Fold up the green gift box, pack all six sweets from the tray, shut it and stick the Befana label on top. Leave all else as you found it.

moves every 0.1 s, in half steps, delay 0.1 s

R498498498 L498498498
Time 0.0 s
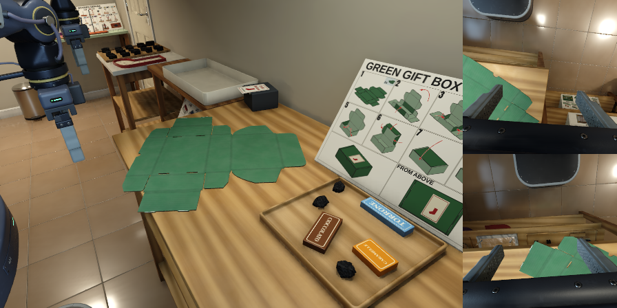C531 R415572383500600500449500586110e390492311 L381558482500600500449500586110e316496439

B504502500
B514507498
B528514497
R503502505 B540519496
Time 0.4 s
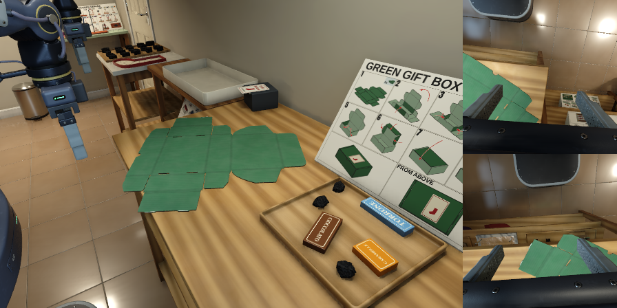C531 R417572385500600500449500586110e392492313 L384558485500600500449500586110e318496441

B549523495
B552525494
B551525495
B546522496
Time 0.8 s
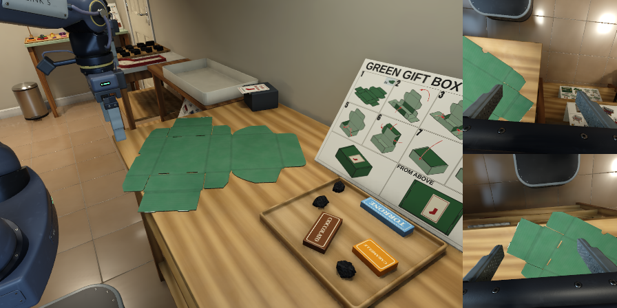C531 R431572404500600500451500587110e403492331 L399559504500600500451500587110e331496459

B537518496
B524512497
B511505499
hold
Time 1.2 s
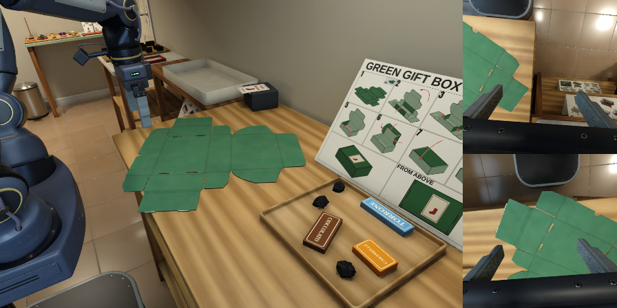C531 R440572416500600500451500587110e413492345 L409558517500600500451500587110e342496474

hold
hold
hold
hold
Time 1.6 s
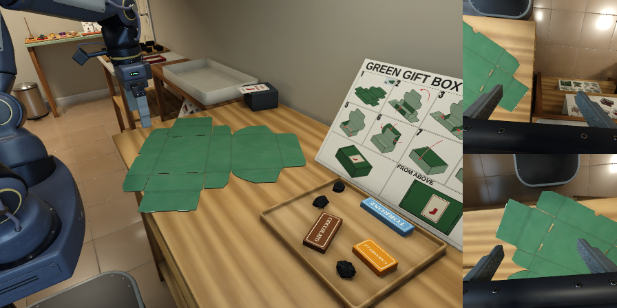C531 R440572415500600500451500587110e413492345 L409558516500600500451500587110e343496474

hold
hold
R498504498 L498504498
R498516498e502518502 L498516498e502518500
R500534498e500536502 L498532498e502536500
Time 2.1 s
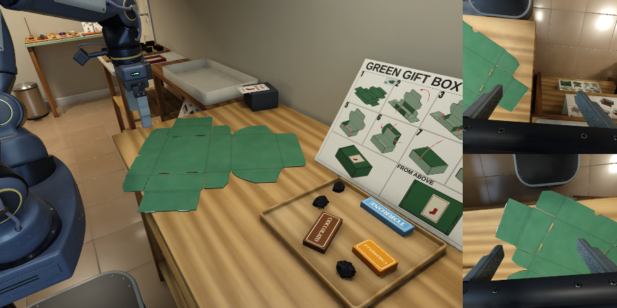C531 R440573415500600500451500587110e413493345 L409559516500600500451500587110e343497474

R500548498e502546502 L500546498e502548500
R498550500e502544502 L500550498e502544502
R498548498e502542502 L498548498e502544502
R498540498e500542500 L498540498e500542500
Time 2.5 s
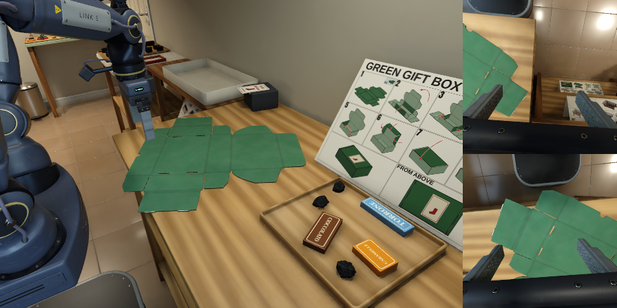C531 R440583415500600500451500587110e413503345 L409569516500600500451500587110e343506474

R498530498e498542498 L498530498e500542500
Re498528498 Le500528500
L498500500
hold
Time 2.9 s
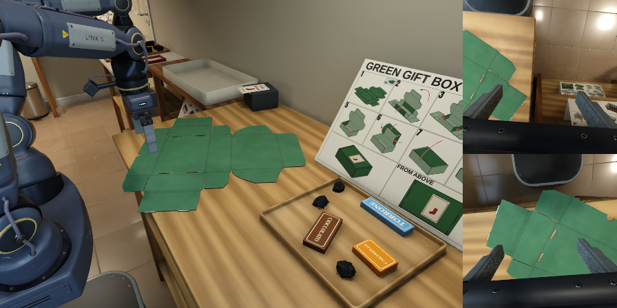C531 R440588415500600500451500587110e413509345 L409575516500600500451500587110e343512474

hold
hold
R486520502502514500500 L517530472498514500500
R471538505502530500500 L535562447498530500500
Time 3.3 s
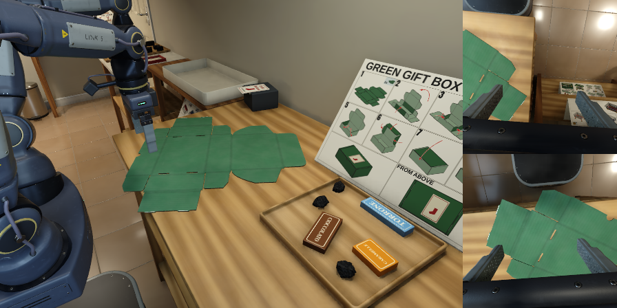C531 R440589415500600500452500588110e413508345 L409575516500600500452500588110e343512474

R466544506502536500500 L545576437498536500500
R466542506504536501500 L545574439498536498500
R466542506504536501500 L543574438496536497500
R466542506504536501500 L543574438496536499500
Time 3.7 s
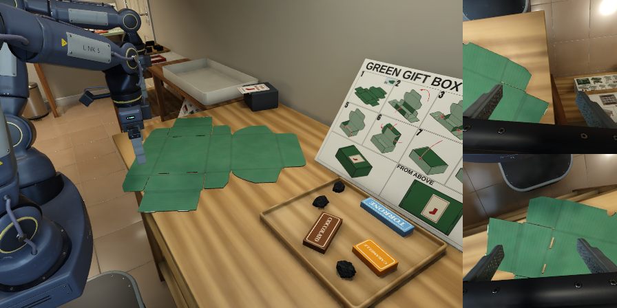C531 R433598417500600502477498597110e413508347 L419591503500600498476502597110e349514476

R466544506504536501500 L543574438498536500500
R469540505504532501500 L540568442498532498500
R479524503502520500500 L525542464498520498500
hold
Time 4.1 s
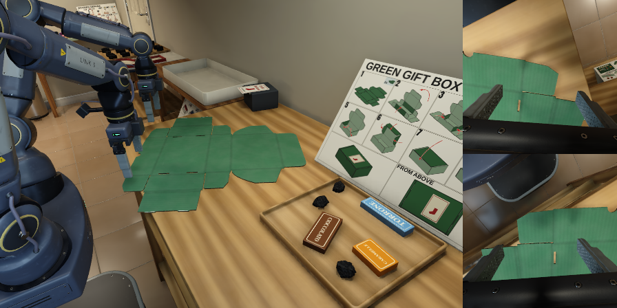C531 R427606419500600504499496600110e412508350 L427605492500600496499504600110e357516478

hold
hold
hold
hold
hold
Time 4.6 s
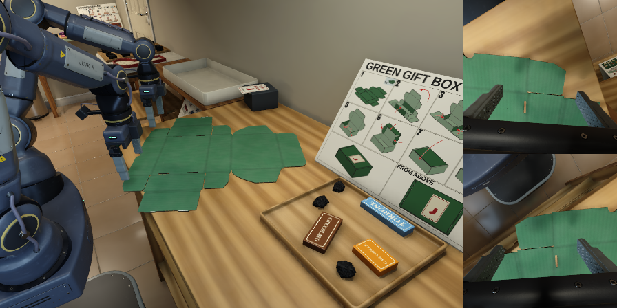C531 R426607419500600504502496600110e412508351 L428607490500600496502504600110e358516478

L498496498
hold
L498498498
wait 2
R498538502 L498540500
R497572506 L496576497
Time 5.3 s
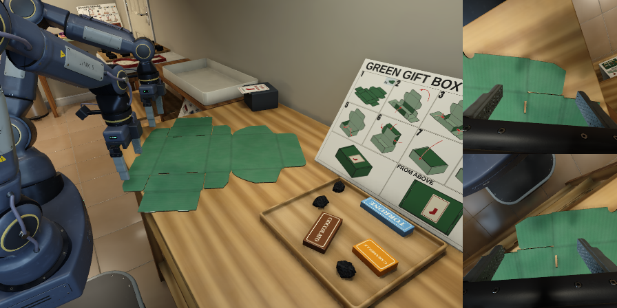C531 R426608419500600505502495600110e413508352 L428607490500600496502504600110e359517479

R499572506 L496576497
R499546504 L499546496
R498522500 L499520494
R500506502 L499504494
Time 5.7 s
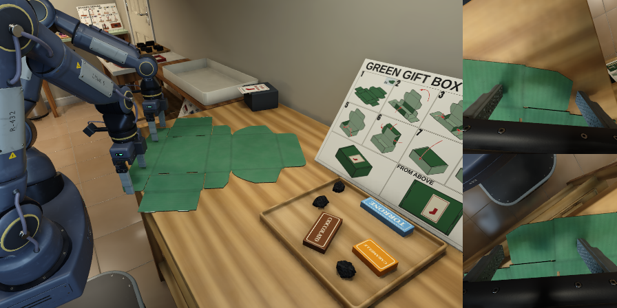C531 R426621420500600504502496600110e416510361 L428621490500600496502504600110e363519481

R500500510 L498504486
R499498516 L497502479
R498486512 L497490479
R502476502500498500500 L497478483496498499500
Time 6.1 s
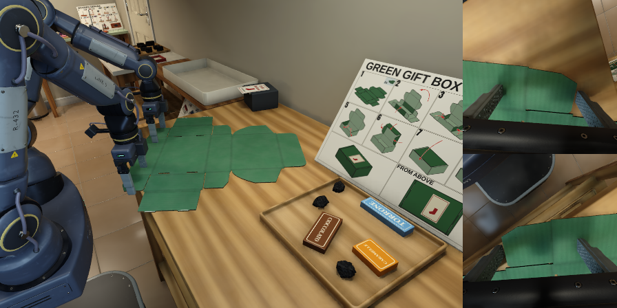C531 R426621422500600504502496600110e417510362 L427621489500600497502503600110e363519480

R515478494502490500500 L494478477496492499500
R529490485504482501500 L489490468496484501500
R543496477504474499500 L487498459496474501500
R553496473502470498500 L486498451498470500500
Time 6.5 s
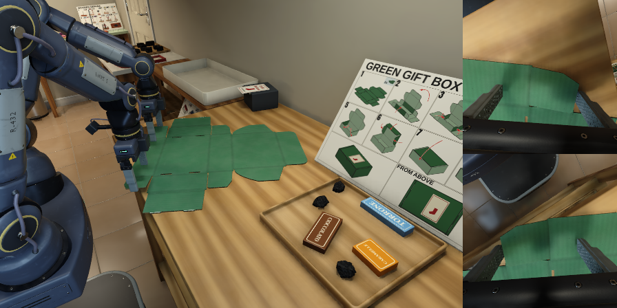C531 R430618419499600504494496600110e418510357 L426618485500600497494503600110e360517477

R562496470502466498500 L486498443498466500500
R564498470502464500500 L488498439498466500500
R563498476502466500500 L492496440496466499500
R560498480504468499500 L494496442496468499500
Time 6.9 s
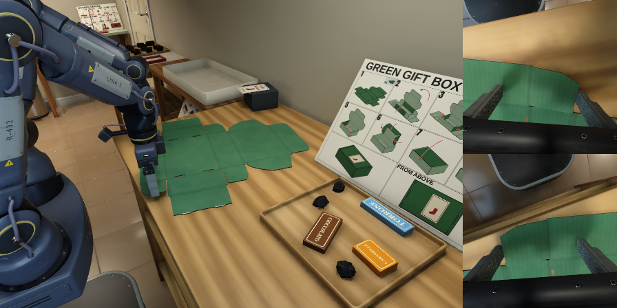C531 R443618412498600503469497595110e422512353 L423618475501600497470503595110e358514473

R551498484504470499500 L497498447496472499500
R540496491502476500500 L500496455498478500500
R520484501502486500500 L503484468498486500500
R503472509 L506472477
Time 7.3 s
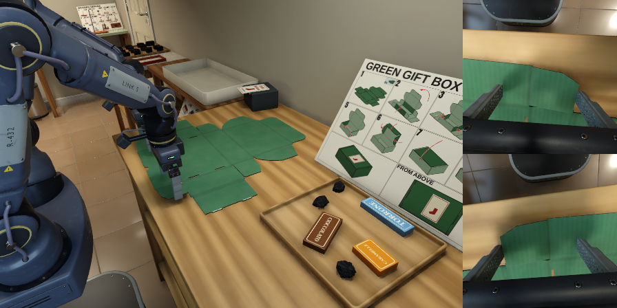C531 R454618409498600503452496588110e425513351 L422618466501600498452503588110e358513470

R492468513 L507468481496500497500
R492474511504500501500 L504474487
R504484490509500506500 L495484507489500494500
R516498468515500509500 L483498530484500489500
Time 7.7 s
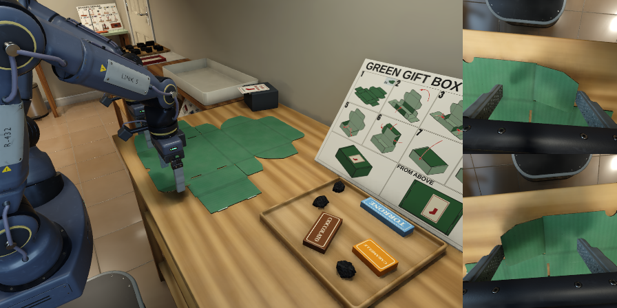C531 R453612410498600504451495587110e423512348 L423612464502600496451504587110e355512470

R513528472513500506500 L483526528487500492500
R504550490 L493548507
R494538511 L506540487
R486510520500500500486 L512510478500500500486
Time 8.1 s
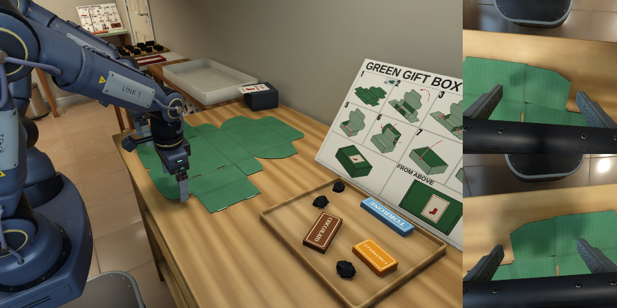C531 R456619406494599511452487587110e426513347 L421619468506599489452513587110e356513472

R484476522508500503500 L513476474493500495500
R487456516513500506466 L507456481487500492466
R486448522513500506500 L510446477487500492500
R478456533511498506462 L516454464489502494460
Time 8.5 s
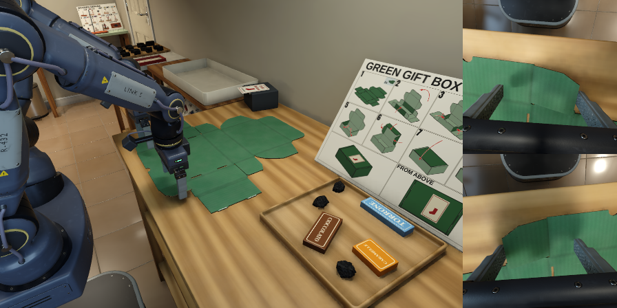C531 R454613409492598515452483586085e423512345 L422613466508599485452517586092e352512472

R480472531508500503500 L518472465492500497471
R480482535506500503477 L518482465494500497470
R477492537509500506500 L518492465491500494500
R477502537513500506494 L519500463489500492494
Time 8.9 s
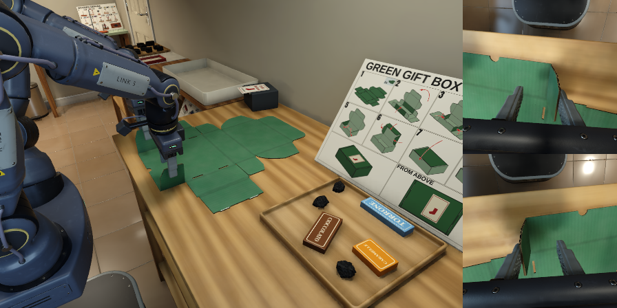C531 R451608415489598519452478585042e423512345 L426608459510598481452522585042e352512471

R481514529515500507500 L516514468487500492500
R483524526515500509500 L515524470485500491500
R486530522509500506500 L512530476489500494500
R486532520 L510532479
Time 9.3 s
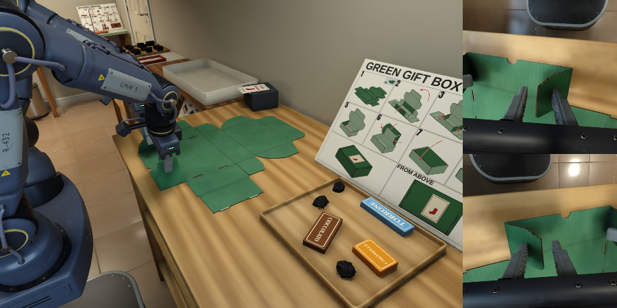C531 R447611423484594529454466582036e426514347 L430611452516594471454533582036e356513473

R490528512 L505528485
R495522505502500500508 L501522492500500500508
R498512502 L499512496
R498504500500500500500
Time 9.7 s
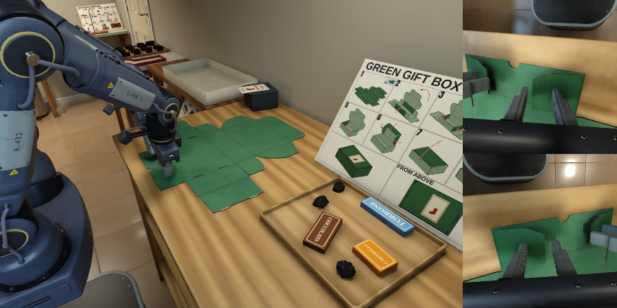C531 R445617425483594530454465582036e429515350 L432617449516594470454534582036e360515473

L498500500
hold
hold
R501500496498500500520 L497498504502500500520
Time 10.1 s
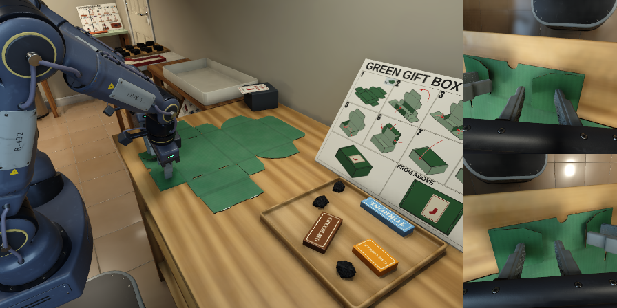C531 R445617425483594530454466582044e429515350 L431617449516594470454534582044e360515473

R504478487494500497500 L494476511506500503500
R513460474489500494500 L488456522509500506500
R518450465483500491500 L480448531517500509500
R527458460480500488540 L480458543522500512540
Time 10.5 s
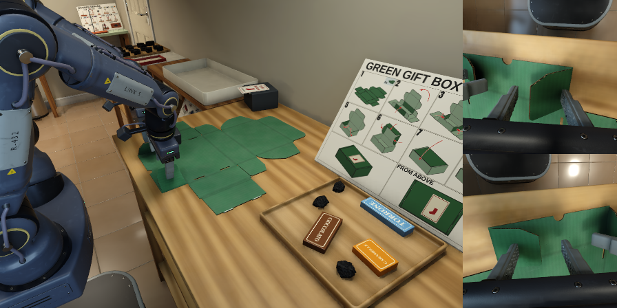C531 R447611422486596525453471583064e424513348 L430611452514596474453529584064e355512471

R558476484484500489540 L514474557519500509540
R585492511489500494532 L553492568511500506532
R599502527490500496500 L573502571507500505500
R598500529493500495500 L575502570508500503500
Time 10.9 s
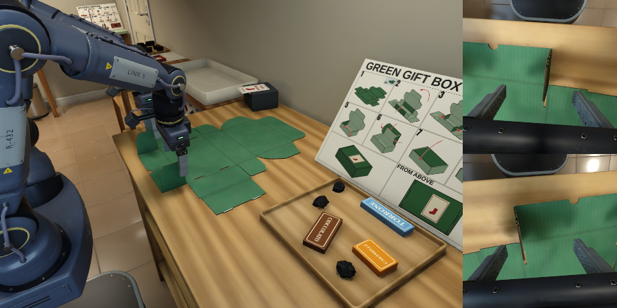C531 R461607420492599514452484586104e429515354 L436607465508599486452516586110e363515472

R597498527495500495500 L573500569508500503500
R597498525495500495500 L573498569508500503500
R599500527493500495500 L575500570508500503500
R598500529493500495500 L575500570508500501500
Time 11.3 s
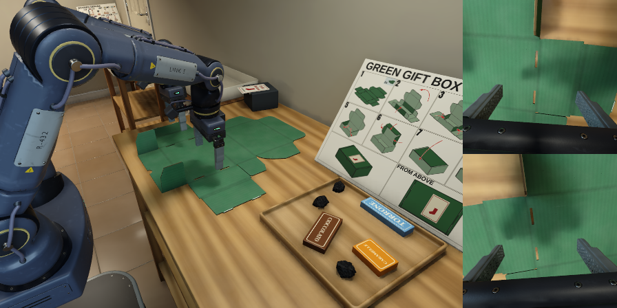C531 R482607426495599509451489587110e440524365 L452607480504599491452510587110e379523475

R597500527493500495500 L573500569508500501500
R591498524495500495500 L568498566508500503500
R556500516496500497500 L542500540
L514498513
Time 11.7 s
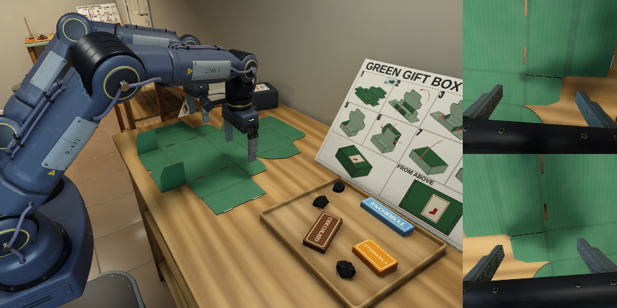C531 R502607432497600504451495587110e448535376 L467607494501600495452505587110e392535476

R498496500
hold
hold
hold
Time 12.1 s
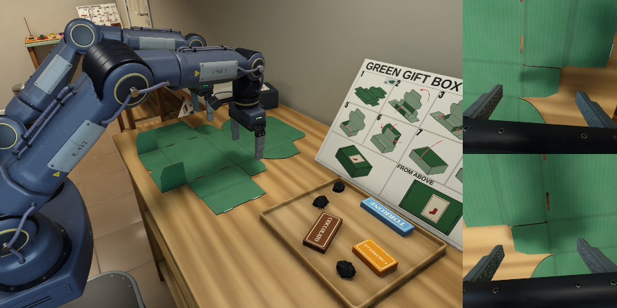C531 R503607432497600504451495587110e448536377 L468607495502600496452505587110e392535476

R507538497500498498500 L504538490500496500500
R511574496500496498500 L507574483
R509574497 L505574485500496500500
R500544500 L501544492
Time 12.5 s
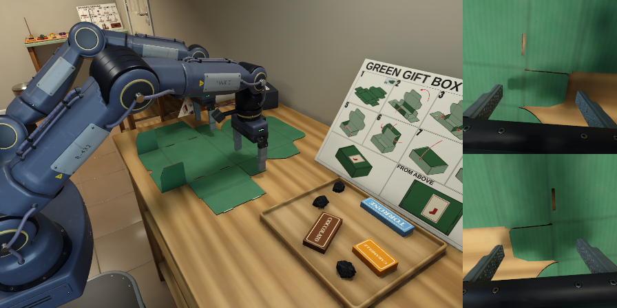C531 R505619432498600504449496586110e451539377 L469619492502600496450505586110e395538476

R496520501 L499520496
R495506503 L501506496
R492504509 L504506490
R489502516502500502500 L507502483
